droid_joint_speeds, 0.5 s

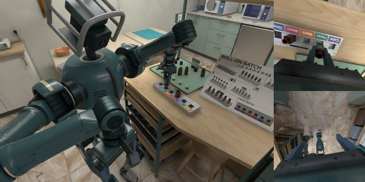R joints 113 53 -91 120 -70 98 -112, 366 -199 232, 0 0 -100, 0 -100 0, 110. L joints 125 6 105 138 76 53 117, 147 462 100, -1 -1 -100, -95 32 0, 25. Torso joints 440. Base. Camera 580 -348 685, -53 60 -60, 77 64 -4

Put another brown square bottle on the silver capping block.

[0.00, 0.00, 0.00, 0.00, 0.00, 0.00, 0.00, 0.00, -0.06, 0.12, 0.15, -0.01, 0.21, -0.10, -0.14, 0.98, 0.000, 0.000, 0.000, 0.000]
